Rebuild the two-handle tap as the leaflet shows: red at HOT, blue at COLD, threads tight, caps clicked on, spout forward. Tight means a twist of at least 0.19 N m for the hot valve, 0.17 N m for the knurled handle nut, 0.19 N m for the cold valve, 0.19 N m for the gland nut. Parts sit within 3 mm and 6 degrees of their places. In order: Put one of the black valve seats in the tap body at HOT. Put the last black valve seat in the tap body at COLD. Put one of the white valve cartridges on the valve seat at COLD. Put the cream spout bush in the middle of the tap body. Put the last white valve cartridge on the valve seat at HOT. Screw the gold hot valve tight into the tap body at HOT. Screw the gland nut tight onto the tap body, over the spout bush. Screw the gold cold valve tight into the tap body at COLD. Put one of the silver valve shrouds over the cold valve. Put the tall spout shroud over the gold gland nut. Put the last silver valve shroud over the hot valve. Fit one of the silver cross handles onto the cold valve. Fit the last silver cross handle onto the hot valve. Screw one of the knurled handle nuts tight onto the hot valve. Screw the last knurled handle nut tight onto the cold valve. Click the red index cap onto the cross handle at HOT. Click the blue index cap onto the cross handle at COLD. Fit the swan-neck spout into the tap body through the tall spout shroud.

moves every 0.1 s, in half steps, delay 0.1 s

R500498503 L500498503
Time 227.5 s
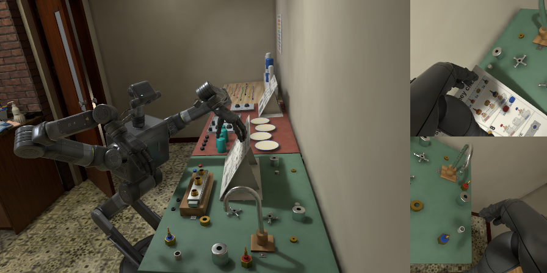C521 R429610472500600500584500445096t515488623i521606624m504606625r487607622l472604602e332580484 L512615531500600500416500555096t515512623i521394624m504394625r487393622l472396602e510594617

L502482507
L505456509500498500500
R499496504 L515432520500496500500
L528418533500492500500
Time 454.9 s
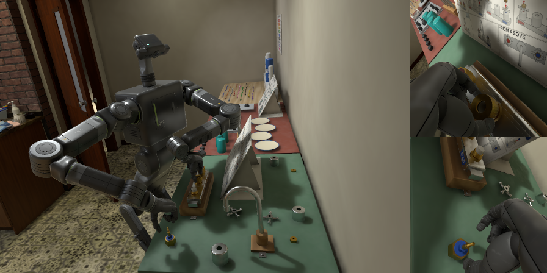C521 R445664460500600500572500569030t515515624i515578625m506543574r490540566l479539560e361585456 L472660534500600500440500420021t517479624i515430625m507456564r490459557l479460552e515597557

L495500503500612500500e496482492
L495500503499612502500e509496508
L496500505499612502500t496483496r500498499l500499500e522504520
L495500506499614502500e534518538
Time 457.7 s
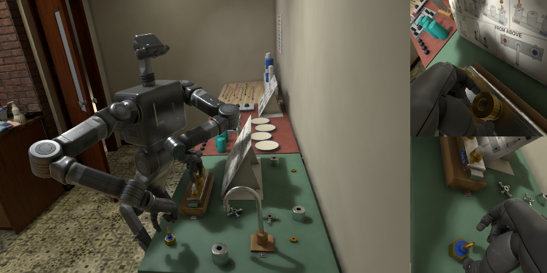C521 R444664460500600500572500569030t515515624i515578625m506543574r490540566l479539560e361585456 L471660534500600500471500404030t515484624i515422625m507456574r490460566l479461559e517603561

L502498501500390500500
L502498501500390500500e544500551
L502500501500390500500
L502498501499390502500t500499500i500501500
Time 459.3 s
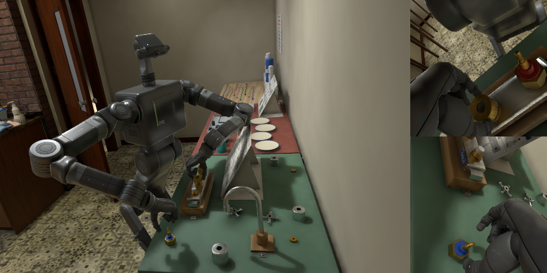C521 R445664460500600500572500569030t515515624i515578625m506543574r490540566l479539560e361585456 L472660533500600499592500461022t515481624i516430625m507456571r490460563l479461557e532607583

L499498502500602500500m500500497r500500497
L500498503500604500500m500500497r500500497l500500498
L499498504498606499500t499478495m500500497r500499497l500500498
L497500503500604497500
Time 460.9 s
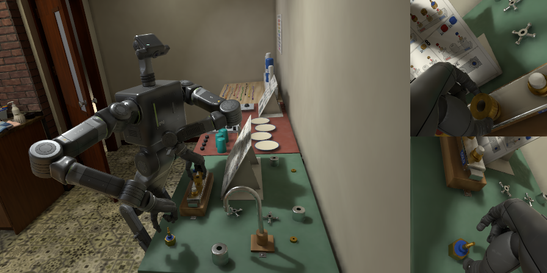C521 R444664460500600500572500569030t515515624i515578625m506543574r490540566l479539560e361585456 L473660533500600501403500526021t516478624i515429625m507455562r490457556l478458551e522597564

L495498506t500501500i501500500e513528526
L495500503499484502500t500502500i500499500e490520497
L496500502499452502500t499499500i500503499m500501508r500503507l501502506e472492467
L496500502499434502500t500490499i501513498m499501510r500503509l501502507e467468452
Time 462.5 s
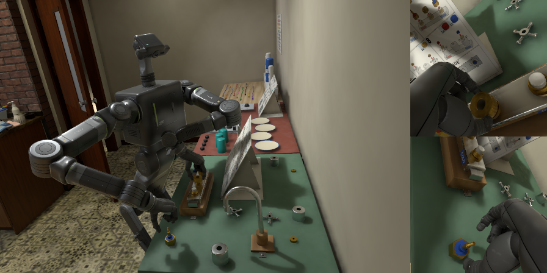C521 R444665460500600500572500569030t515515624i515578625m506543574r490540566l479539560e361585456 L472660534500600500400500510020t516476624i516427626m506455564r490457556l478458551e518596560

L499500502500552500500e524516530
L499498502499552502500e525516536
L497498503499552502500e528510538
L499498502499552502500
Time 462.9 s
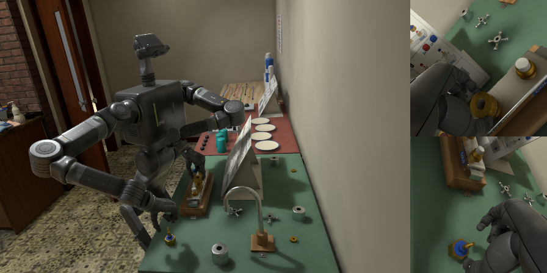C521 R444664460500600500572500569030t515515624i515578625m506543574r490540566l479539560e361585456 L472660534500600500413500550020t516476624i516427626m506455564r490457556l478458551e525599568

L499498502499552502500
L497498500499552502500e527464524
L496498502500552500500
L496498502500554500500
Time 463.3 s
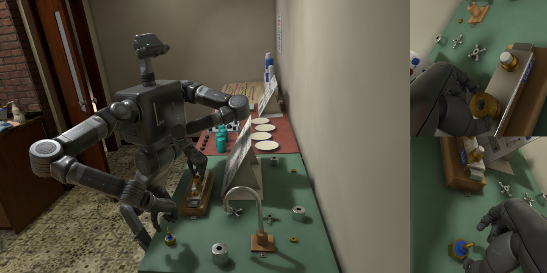C521 R444664460500600500572500569030t515515624i515578625m506543574r490540566l479539560e361585456 L472660534500600500433500575020t516476624i515427626m506455564r490457556l478458551e530593572

L496498502499554502500
L496498502499552502500e531482548
L494498501499542502500
L494498501499530502500t496480494m500500499
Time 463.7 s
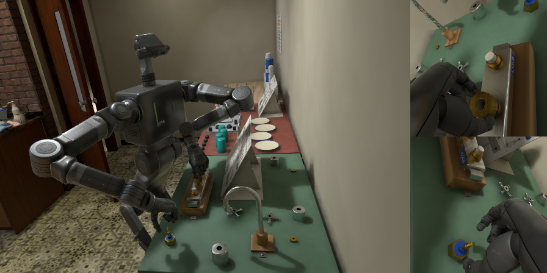C521 R445664460500600500572500569030t515515624i515578625m506543574r490540566l479539560e361585456 L473660534501600500465500594020t520476624i514427626m506455564r490457556l478458551e535586579

L494498501500522503500
L492498501500520503500
L492498501499520502500t494480494
L493498502499520502500
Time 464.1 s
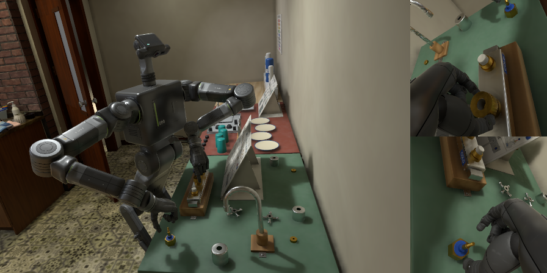C521 R445664460500600500572500569030t515515624i515578625m506543574r490540566l479539560e361585456 L473660534501600500481500598020t520476624i514427626m506455563r490457556l478458551e538583583

hold
hold
L500498503499516502500
L500498503500526500500
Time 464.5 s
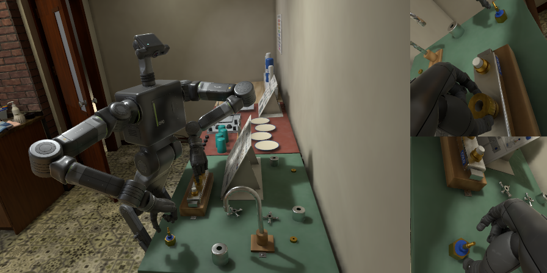C521 R444664460500600500572500569030t515515624i515578625m506543574r490540566l479539560e361585456 L472660533500600500491500600020t517476624i515427626m506455563r490457556l478458551e539581585

L502498501500520500500
hold
Lt494481494
hold
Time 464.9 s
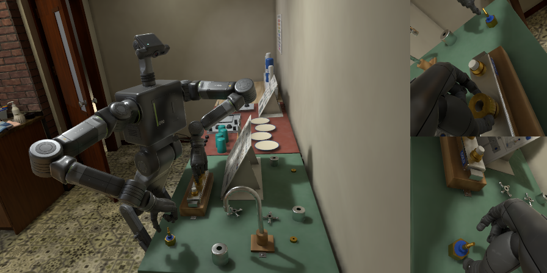C521 R444664460500600500572500569030t515515624i515578625m506543574r490540566l479539560e361585456 L472660533500600500501500600020t518476624i515428626m506455563r490457556l478458551e539579586

L500498503
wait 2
Lt496490498i502512498
Lt500501500i500501500
Li500499500
Lt500501500i500499500
Lt500502500i501499500
Lt500503500i501498500
Lt499508500i501493499m500501504r500500503l501502502
Lt498507500i500495499m500502507r500501504l500501503
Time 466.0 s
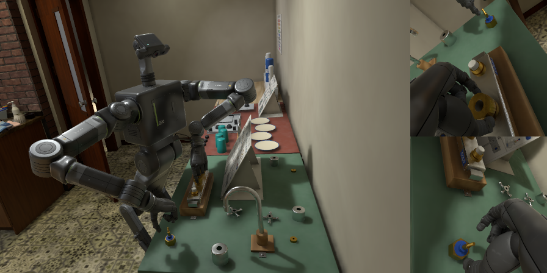C521 R444664460500600500572500569030t515515624i515578625m506543574r490540566l479539560e361585456 L472660534500600500502500600025t518480624i515424626m506455563r490457556l478458551e539579586

Lt498505500i500497500m500502507r500503504l501502506
Lt498502500m500500506r500502505l500501504
Li500501500m500499505r500501505
Lt499500500l500500502
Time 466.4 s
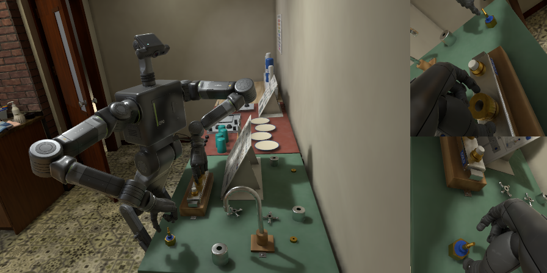C521 R444664460500600500572500569030t515515624i515578625m506543574r490540566l479539560e361585456 L472660534500600500502500600033t516486624i515419626m506457571r490460561l479460556e539579586

Lt499500500
Lr500500502l500500502
hold
R502508501
R504524501 Ll501501501
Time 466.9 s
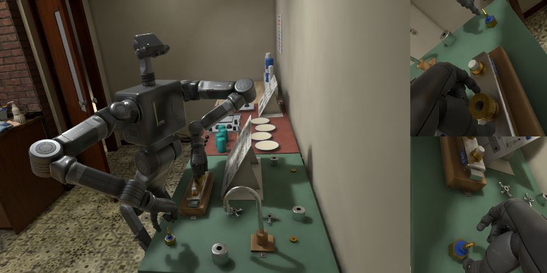C521 R444665460500600500572500569030t515515624i515578625m506543574r490540566l479539560e361585456 L472660534500600500502500600033t515486624i515420625m506456574r490460566l478460559e539578586

R507536501500502500500
R508542499
R507542501
R503542503
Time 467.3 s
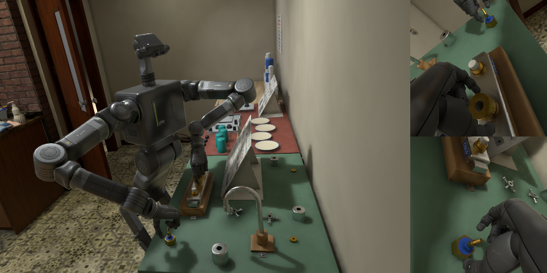C521 R446673459500600500573500569030t515515624i515578625m506543574r490540566l479539560e363588455 L472660533500600500502500600033t515486624i515420625m506456574r490460566l479461560e539578586

R500538503
R499528502
R502516501
hold
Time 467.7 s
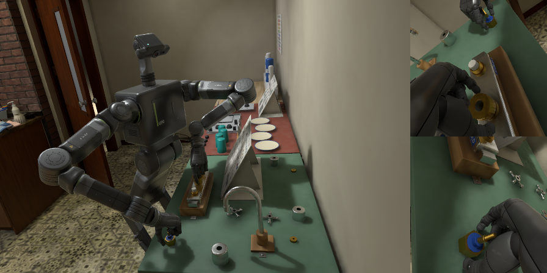C521 R446680459500600500573500569030t515515624i515578625m506543574r490540566l479539560e366593454 L472660533500600500502500600033t515486624i515420625m506456574r490460566l479461560e539579586

R500500503
Rt501503500i500498500
Rt501505500i500495500
Rt500505500
Rt500504500i500496500
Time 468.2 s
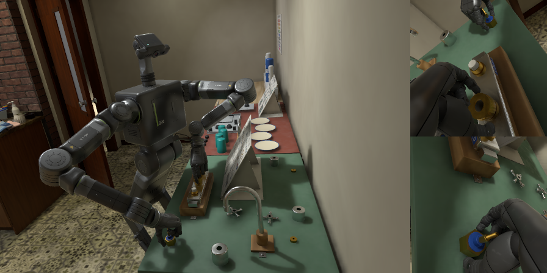C521 R446681459500600500573500569027t515518624i515576625m506543574r490540566l479539560e366593454 L472660533500600500502500600033t515486624i515420625m506456574r490460566l479461560e539578586

Rt500503500i500496500
Rt500503500i500496500
Rt500503500i500496500
Rt500504500i500496500
Rt500499500i500501500
Rt500506499i500495499m500500499r500500499l500501499
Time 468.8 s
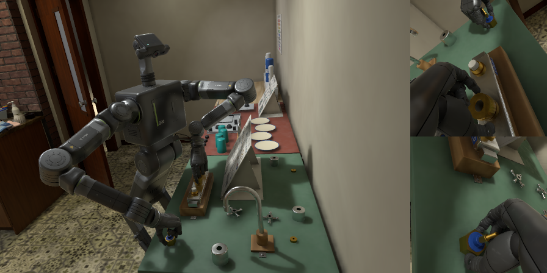C521 R446681460500600500573500569019t515523624i515571625m506543574r490540566l479539560e366593454 L472660533500600500502500600033t515486624i515420625m506456574r490460566l479461560e539578586

Rt501512497i501488497m500500497r500500497l501500497
Rt501518496i502483496l501500497
Rt501513497i502487497m500500497r500500497l501501497
Rt500507499i501493499m500500497r500500497l501501497
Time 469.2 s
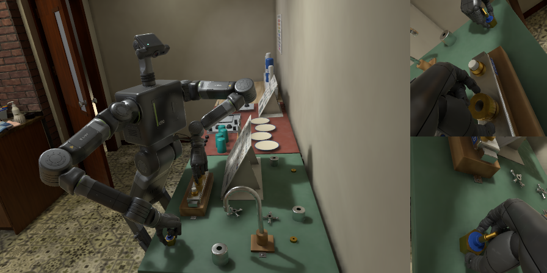C521 R446681459500600500573500569017t515524624i515569625m506543571r490540563l479539557e366593454 L472660533500600500502500600033t515486624i515420625m506456574r490460566l479461560e539578586

Rm500500497r500500497
Rm500500497r500500497l500500498
Rt501509498i501491498m500500497r500500497l500500498
R500494503t501513497i501488497m500500497l500500498 L500492503t500503500i500497500
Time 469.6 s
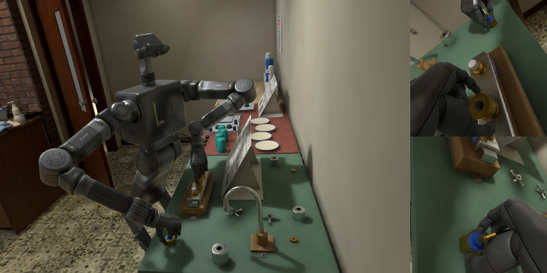C521 R446681460500600500573500569018t515524624i516569625m506543568r490540559l479540554e366593454 L472660534500600500502500600033t515486624i515420625m506456574r490460566l479461560e539578586

R504470511t501507498i501493498m500500497r500501498l500501498 L502464501t500505500i500495500
R510442523m500500497 L504430501500498500500
R519428546m500501498l500501499 L516406503500492500500
R529430570t500508499i500492499r499501499l500501499 L527396504502484501500
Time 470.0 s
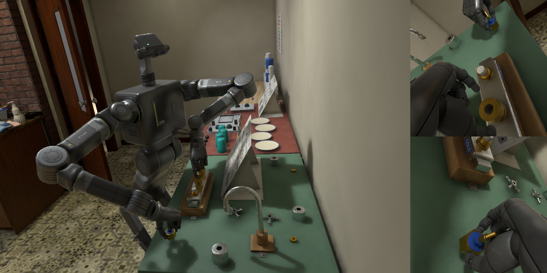C521 R447673462500600500573500569018t515523624i516569625m506544564r491541557l479541552e365591455 L473651533500600500501500600039t515490624i515416625m506456574r490460566l479461560e540572587

R534438585500502500500t501511498i501490498m500501499 L543396504500476503500
R536446589t501513497i501488497r499501499 L556402504500468503500
R538452593t501515497i502486496r500502499 L569412504499460502500
R538456593t501516496i502484496 L577424506499454502500
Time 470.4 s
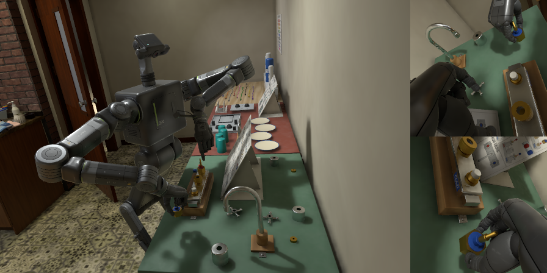C521 R455661480500600500573500568018t515524624i515569625m506545563r490542556l478542551e365589454 L482630534499600500481500598040t515491624i515415625m506456574r490460566l479461560e540553598

R541460595t501518495i502483495 L586436508500448503500
R541464595500502500500e558530485 L591446509500442503500e492464555
R540472594t502518495 L591456512499440502500e490472544
R536480589 L591464515499438502500e494482536
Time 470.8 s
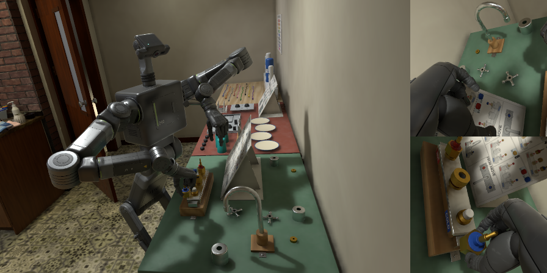C521 R464653501500600499574500568017t515524624i515569625m506545563r490543556l478542551e379597451 L503616535497600498441500580040t515491624i515415625m506456574r490460566l479461560e538543614

R525496564503502500500 L593472519499436502500e496488530
R515510538 L592478520499434502500e496492520
R506512518 L589486523497432500500e497496513
L587490526497430500500e498498506
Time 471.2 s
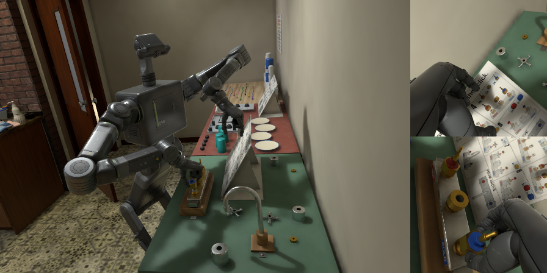C521 R468654511500600500574500567017t515525624i515569625m506545563r490543556l478542551e386602450 L520612538496600495413499549040t515491624i515415625m506456574r490460566l479461560e538541619

R499498502 L584496530497428500500
L582502533496428499500
R499498502 L578508537497426497500
L575514540497426497500
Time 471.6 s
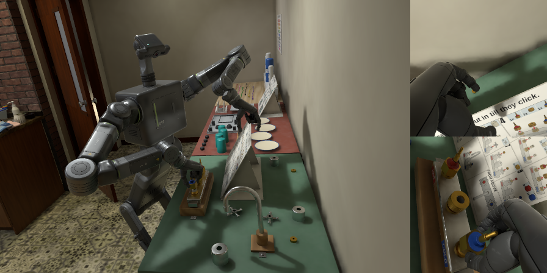C521 R468654511500600501574499567017t515525624i515569625m506545563r490543556l478542551e387603451 L538611544500600491400499499040t515491624i515415625m506456574r490460566l479461560e538542620

L570518541497426497500e506510489
L566522546497424497500e506512487
L559526548497426497500e507516488
L557532551497426497500
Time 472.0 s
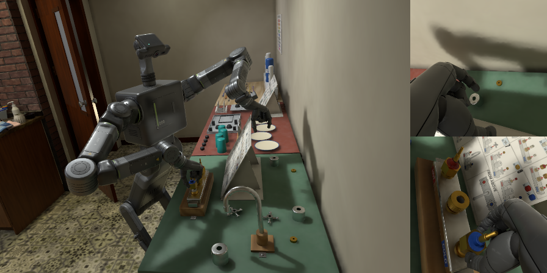C521 R468654511500600501574499567017t515525624i515569625m506545563r490543556l478542551e387603451 L553616553506599490415500447040t515491624i515415625m506456574r490460566l479461560e539545619

L552538553498426496500
L547542556498428496500
R499498502499500502500t501518496i503482495 L540548558500430497500
L538552561500428497500
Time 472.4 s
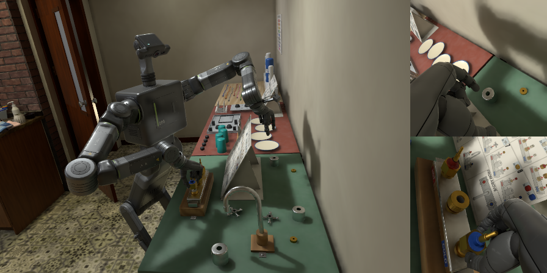C521 R468654511500600501574500567017t515525624i515569625m506545563r490543556l478542551e387603451 L564624564513599493454500411040t515491624i515415625m506456574r490460566l479461560e542551618

L533560560499430494500
L529566560499434494500
L523572557500438497500
L519578556500442497500e508546506
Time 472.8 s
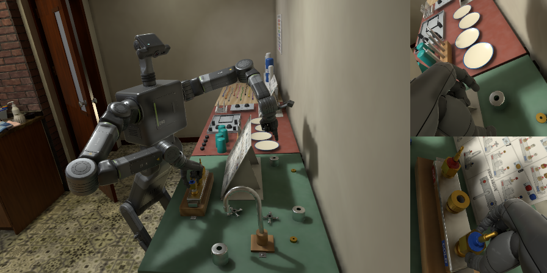C521 R468654511500600500574500567017t515524624i516569625m506545563r490543556l478542551e387603451 L571638576517598501503500400040t515491624i515415625m506456574r490460566l479461560e544560618

L514586553501450496500e507550501
L509592546501456496500e507554495
L505596535501466498500
L504592524500478500500
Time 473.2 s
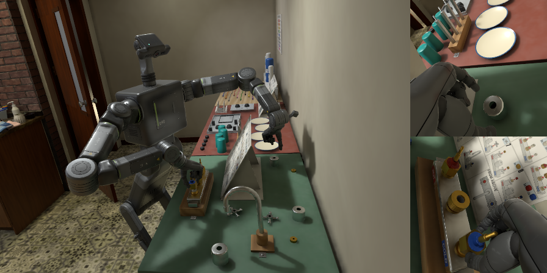C521 R468654511500600500574500567017t515524624i516569625m506545563r490543556l478542551e387603451 L575659588518598509540501409040t515491624i515415625m506456574r490460566l479461560e546574618

L501570514498488499500
L499542507
L499518502
hold
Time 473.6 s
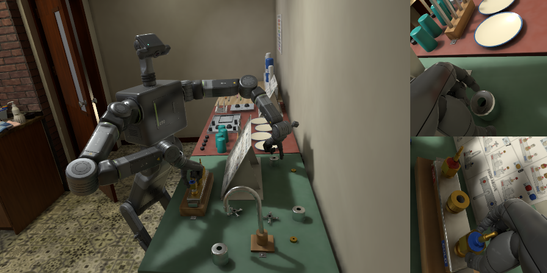C521 R468654511500600500574500567017t515524624i516569625m506545563r490543556l478542551e387603451 L575670589518598509546500411040t515491624i515415625m506456574r490460566l479461560e546580616

hold
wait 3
R497498500 L496496499
hold
hold
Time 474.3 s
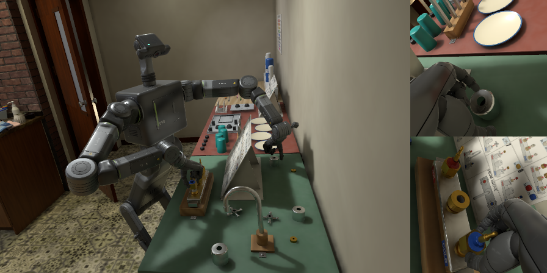C521 R468654511499600500574500567017t515524624i516569625m506545563r490543556l478542551e387603451 L575670589518598509545500411040t515491624i515415625m506456574r490460566l479461560e546581616

hold
R498498499
R500500497
R500504497
R498506499
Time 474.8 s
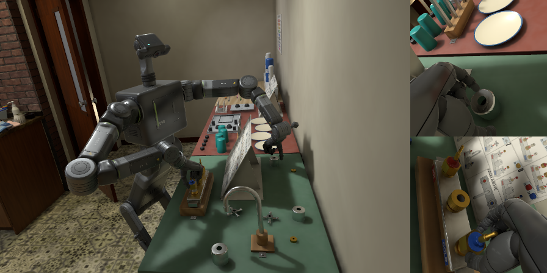C521 R468654510499600500574500567017t515524624i516569625m506545563r490543556l478542551e387603451 L575670589518598509545500411040t515491624i515415625m506456574r490460566l479461560e546581616

R499508502
R499508502
R499508502
R497508500
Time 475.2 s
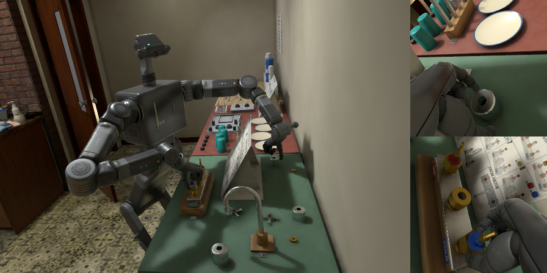C521 R468656510500600500574500567017t515524624i516569625m506545563r490543556l478542551e387603451 L575670589518598509545500411040t515491624i515415625m506456574r490460566l479461560e546581616

R497508500
R499508502
R499504502
R499496502
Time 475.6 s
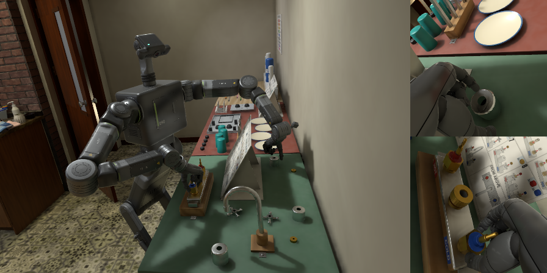C521 R468658510500600500574500567017t515524624i516568625m506545563r490543556l478542551e386604451 L575670589518598509545500411040t515491624i515415625m506456574r490460566l479461560e546581616

hold
R499498502
hold
hold
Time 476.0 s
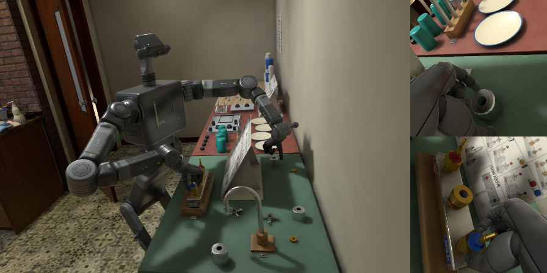C521 R468658510500600500574500567017t515524624i516568625m506545563r490543556l478542551e386604451 L575670589518598509545500411040t515491624i515415625m506456574r490460566l479461560e546581616

hold
R497498500498534499500
R497500500498564499500t502514497i501487497
R496498502501550498500t500505499i500496499
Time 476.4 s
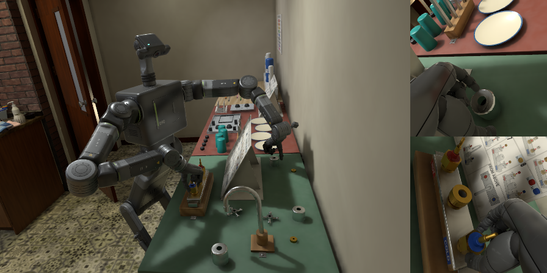C521 R468658510500600500584501554017t515524624i516568625m506545563r490543556l478542551e384606452 L575670589518598509545500411040t515491624i515415625m506456574r490460566l479461560e546581616

Rt500499500i500501500
Rt500499500
R502498501497494500500t500498500i500501500
R500500503497464500500t500498500i500502500
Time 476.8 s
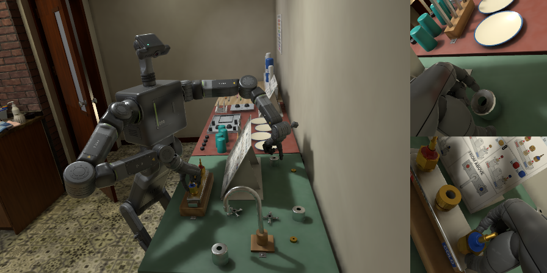C521 R468658510500600500591500542020t515522625i516570625m506545563r490543556l478542551e384606452 L575670589518598509545500411040t515491624i515415625m506456574r490460566l479461560e546581616

R499500502500430500500t500494500i500506500m500500502r500499501l500499501
R500498500500412500500m500499506r500499502
R502496501500408500500t500497500m500498507r500498506l500498505
R496500505502404501500m500499508r500499504l501499504e565498493
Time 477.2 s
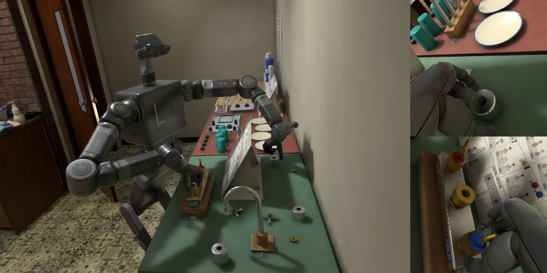C521 R468658510501600499567501574028t515517625i516575625m506544565r490542557l478541552e388603451 L575670589518598509545500411040t515491624i515415625m506456574r490460566l479461560e546581616

R495502506502398501500i499500500m500500507r500499507l501498504
R493502505500392503500m500501507r500499505l501499504
R492502507500390503500m500502508r500499503
R489504507499390502500r500500502
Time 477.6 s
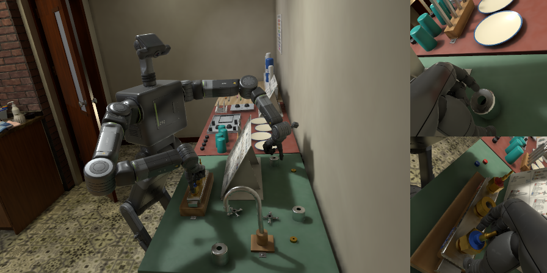C521 R469658510501600500501500600028t515517625i515577625m506542570r490541564l479539557e404604450 L575670589518598509545500411040t515491624i515415625m506456574r490460566l479461560e546581616

R489504507497390500500m500503508e602494521
R487506503497392500500m500502507e598488525
R488504498499392502500m500502506e590488529
R494500498500392500500l500500501e591466530
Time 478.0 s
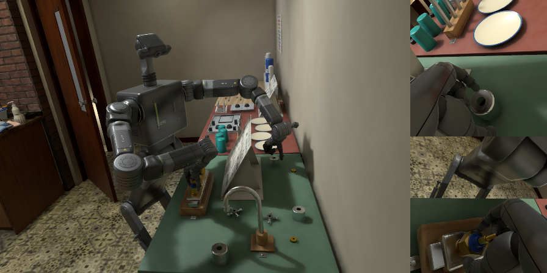C521 R469658511501600500430500571029t515517625i515577625m506544577r490540566l479539559e425604454 L575670589518598509545500411040t515491624i515415625m506456574r490460566l479461560e546581617

R498500499498392499500m500501502e594428527
R500500497498392499500t500505500i500496500m500500498e593412534
R498498499500392500500i500495500m500499496e582410538
R496498499499408502500t500501500e562430535
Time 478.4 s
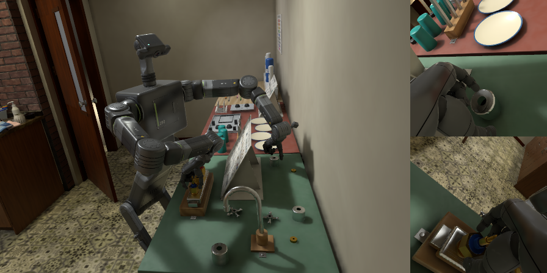C521 R468658511501600500400501501028t515517625i515576625m506545578r490541566l479539560e444592460 L575670589518598509545500411040t515491624i515415625m506456574r490460566l479461560e546581616

R496498499499448502500t500498500i500495500
Ri500496500
Rt500499500i500495500
Ri500495500
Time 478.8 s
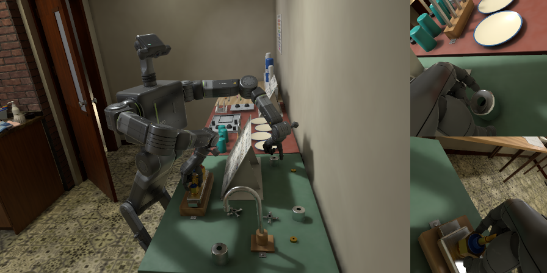C521 R468658511500600499409500459024t515518625i515570625m506543574r490541566l479539560e452583465 L575670589518598509545500411040t515491624i515415625m506456574r490460566l479461560e546581616

Ri500495500
Ri500495500
Rt501506499i501496499m500500499r500500499l500501499
Rt501513498i502489497m500500497r500500497l500501498
R499498502501528498500t502519496i503483494l501500497
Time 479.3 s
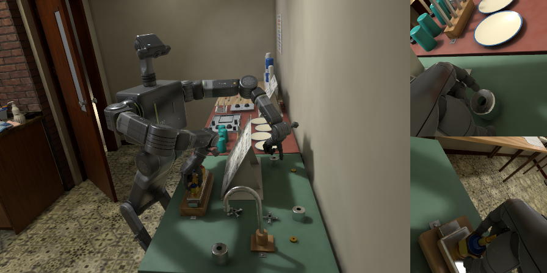C521 R468658511500600499409500459020t515520624i515566626m506543574r490541566l479539559e452583465 L575670589518598509545500411040t515491624i515415625m506456574r490460566l479461560e546581616

R500498500501570498500t501520495i502481493m500500497r500500497l501500497e469504475
R498498499501598498500t501520495i502479493m500500497r500500497
R498498499500608500500m500500497r500500497l501500498
R498498499500608500500m500500497r500500497l500500498e432510457
